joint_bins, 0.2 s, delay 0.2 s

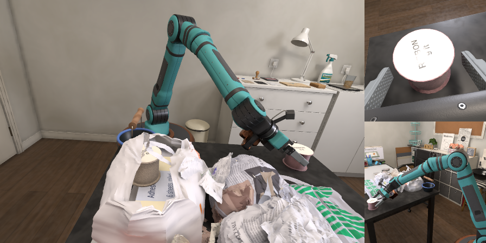R joints -28 22 99 70 48 72, 750 536 45, 6 82 -56, 100 -4 6, 102. Camera 1284 110 364, -92 5 -39, 2 100 8

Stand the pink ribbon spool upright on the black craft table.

135 120 129 122 136 133 237
